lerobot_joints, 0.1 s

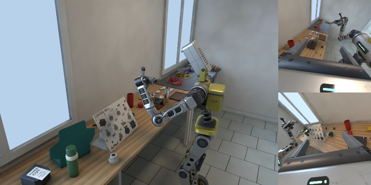R joints 2 45 68 135 -68 92 13, 295 -328 449, 76 60 -25, 52 -79 -32, 110. L joints 53 35 -3 102 -60 91 -29, 406 154 488, -3 -98 -19, -100 3 0, 110. Torso joints 466. Base. Camera -152 1607 1010, 38 -84 -38, -91 -42 1
{"right_j1.pos": 1.6, "right_j2.pos": 45.4, "right_j3.pos": 68.0, "right_j4.pos": 135.2, "right_j5.pos": -68.3, "right_j6.pos": 92.2, "right_j7.pos": 13.2, "right_grip.pos": 100, "left_j1.pos": 52.8, "left_j2.pos": 35.3, "left_j3.pos": -3.2, "left_j4.pos": 101.6, "left_j5.pos": -59.7, "left_j6.pos": 91.1, "left_j7.pos": -29.4, "left_grip.pos": 100, "t1.pos": 465.6, "forward.pos": 0.0, "left.pos": 0.0, "turn_left.pos": 0.0}

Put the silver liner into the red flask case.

{"right_j1.pos": 1.6, "right_j2.pos": 45.2, "right_j3.pos": 68.9, "right_j4.pos": 135.4, "right_j5.pos": -67.7, "right_j6.pos": 92.6, "right_j7.pos": 13.3, "right_grip.pos": 100, "left_j1.pos": 52.7, "left_j2.pos": 35.5, "left_j3.pos": -3.0, "left_j4.pos": 102.4, "left_j5.pos": -59.5, "left_j6.pos": 90.9, "left_j7.pos": -28.9, "left_grip.pos": 100, "t1.pos": 465.6, "forward.pos": -13.3, "left.pos": 0.1, "turn_left.pos": -1.5}
